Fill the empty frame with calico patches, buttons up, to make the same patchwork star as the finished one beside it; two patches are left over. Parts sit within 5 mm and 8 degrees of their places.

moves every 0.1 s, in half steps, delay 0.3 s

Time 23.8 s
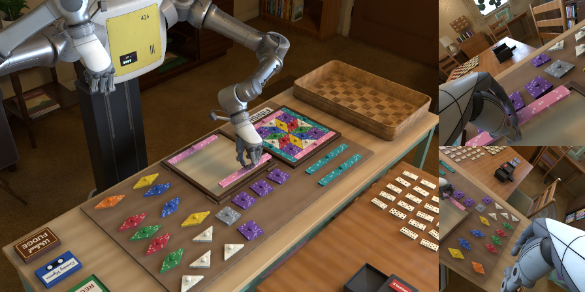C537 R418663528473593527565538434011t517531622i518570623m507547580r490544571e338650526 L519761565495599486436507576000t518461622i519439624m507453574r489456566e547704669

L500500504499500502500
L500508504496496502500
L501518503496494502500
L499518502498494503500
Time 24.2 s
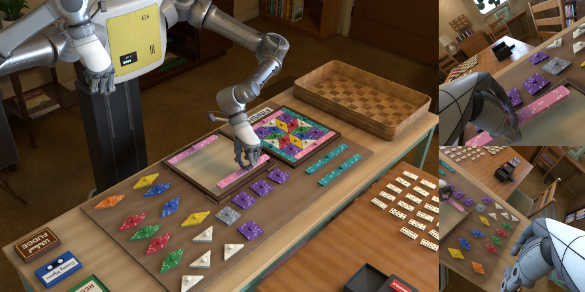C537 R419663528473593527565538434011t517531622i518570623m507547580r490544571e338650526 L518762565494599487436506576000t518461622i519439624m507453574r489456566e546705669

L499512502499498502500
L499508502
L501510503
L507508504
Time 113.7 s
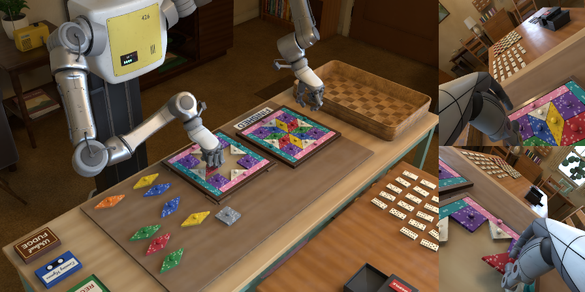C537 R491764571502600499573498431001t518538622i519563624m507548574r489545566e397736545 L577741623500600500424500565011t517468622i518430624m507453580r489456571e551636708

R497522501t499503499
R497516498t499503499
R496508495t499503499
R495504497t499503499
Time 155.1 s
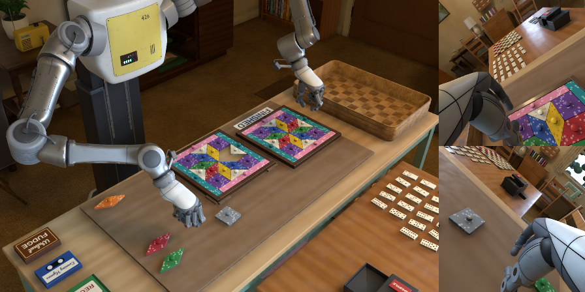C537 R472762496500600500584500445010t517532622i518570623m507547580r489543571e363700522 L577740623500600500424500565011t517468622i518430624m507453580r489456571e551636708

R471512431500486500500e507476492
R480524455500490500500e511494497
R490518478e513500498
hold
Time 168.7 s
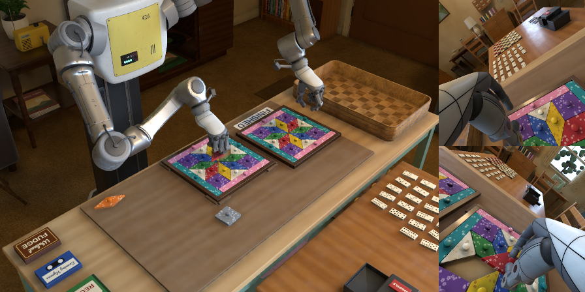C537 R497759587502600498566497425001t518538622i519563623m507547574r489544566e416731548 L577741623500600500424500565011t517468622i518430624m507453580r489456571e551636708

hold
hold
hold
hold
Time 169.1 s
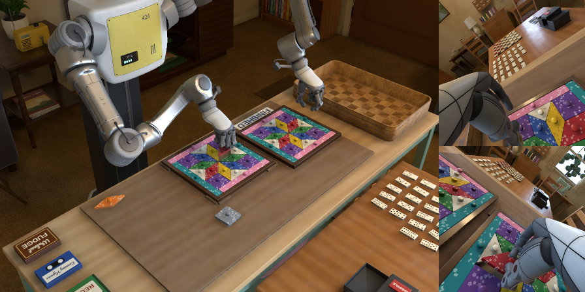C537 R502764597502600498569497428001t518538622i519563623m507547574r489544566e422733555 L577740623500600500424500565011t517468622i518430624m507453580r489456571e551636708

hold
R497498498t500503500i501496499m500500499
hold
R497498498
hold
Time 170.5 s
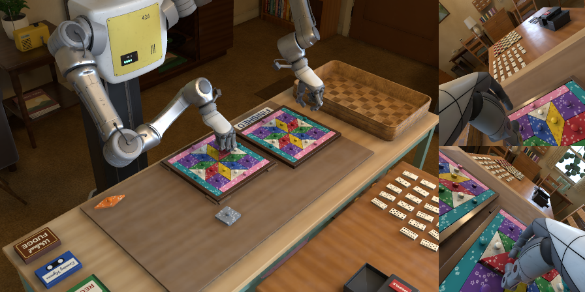C537 R502767596502600498568497427001t517537623i519563624m507547573r489544566e420734556 L577740623500600500424500565011t517468622i518430624m507453580r489456571e551636708

hold
R497500501
hold
hold
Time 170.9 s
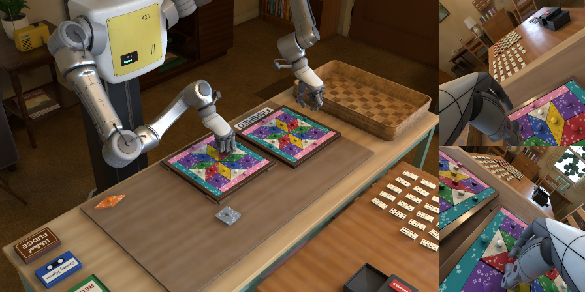C537 R502769597503600498568497426001t517538623i519563624m507547573r489544566e420735556 L577740623500600500424500565011t517468622i518430624m507453580r489456571e551636708

Rt500502499i500498499
R498498499t500500501i500499500
Rt500499500i500501500
Rt500499500
Rt500499500i500501500
R496494500t500498500i500502500
R495482497502500501500t499494500i499505500
R492470493503498502500m500500503r500499503
R483464482506492506500t499497499m500500505r500499504e494478471
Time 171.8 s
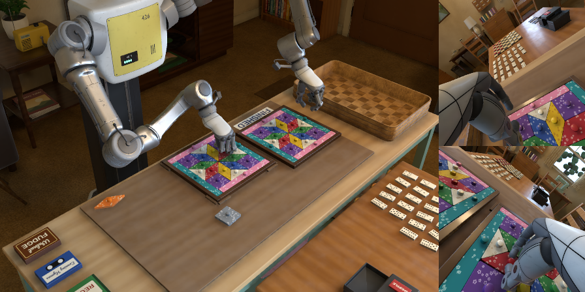C537 R502769597503600498567497426003t517536623i519565624m507547573r489544566e420735556 L577741623500600500424500565011t517468622i518430624m507453580r489456571e551636708

R468460467510486511500m500500505r500499504
R455452450514482515500m500500504r500500503
R446442439518478520500e453454430
R442430437519476523500e457414409
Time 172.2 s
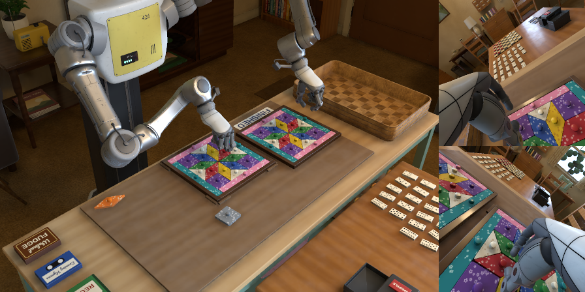C537 R500764594500600501570501428011t516531622i518569624m507547577r489543569e419733554 L577741623500600500424500565011t517468622i518430624m507453580r489456571e551636708

R443422435518474525500e461378397
R443418435515474525500e460378411
R440416436517474526500e457398432
R442416437516474528500e456394441
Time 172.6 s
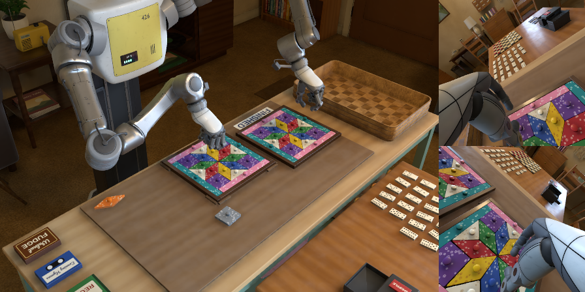C537 R488751583485598512579519441011t517531622i518570624m507547580r489543571e410723539 L577740623500600500424500565011t517468622i518430624m507453580r489456571e551636708

R442418437513476529500e458386449
R446418439511476528500e463394461
R450426444511476528500e472404474
R463444457511478525500e485412482
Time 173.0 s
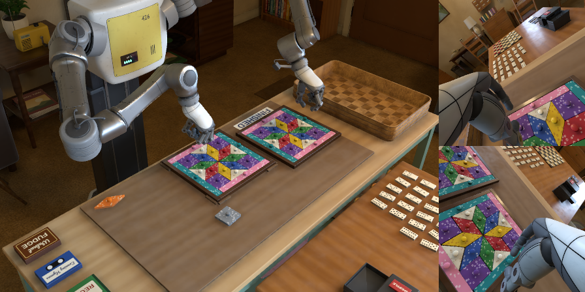C537 R476735570465592517583539459011t517531622i518570624m507547580r489543571e401701524 L577740623500600500424500565011t517468622i518430624m507453580r489456571e551636708

R475462471506484520500e501434491
R487480487502492513500
R493490496501496505500
hold
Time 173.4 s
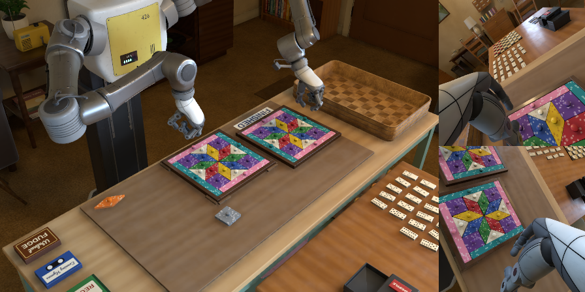C537 R466722560447583517579556476011t517531622i518570624m507547580r489543571e394680517 L577740623500600500424500565011t517468622i518430624m507453580r489456571e551635708

R498500499500500500500
hold
hold
hold
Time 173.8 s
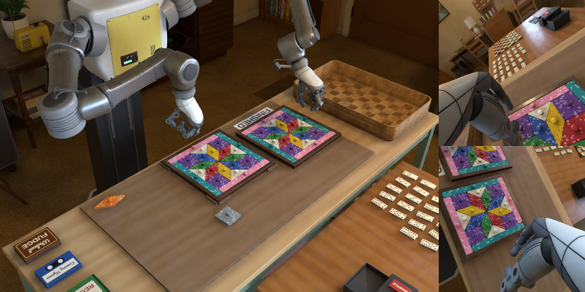C537 R465720559443581516578559479011t517531622i518570624m507547580r489543571e394676517 L577740623500600500424500565011t517468622i518430624m507453580r489456571e550636709

hold
hold
hold
hold
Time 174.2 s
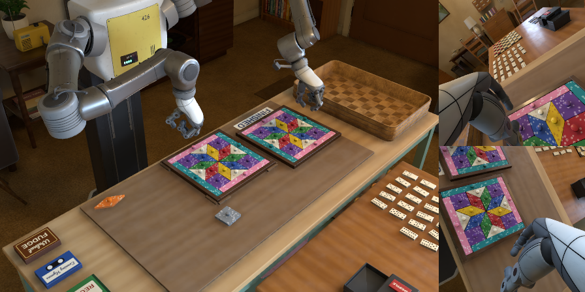C537 R465720559443581516578559478011t517531622i518570624m507547580r489543571e394676517 L577740623500600500424500565011t517468622i518430624m507453580r489456571e550636708

hold
hold
hold
hold
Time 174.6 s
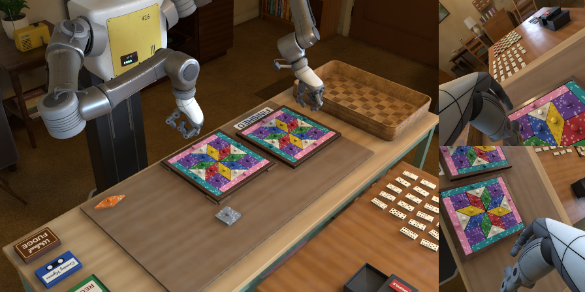C537 R465720559443581516578559478011t517531622i518570624m507547580r489543571e394676517 L577740623500600500424500565011t517468622i518430624m507453580r489456571e550636708

done
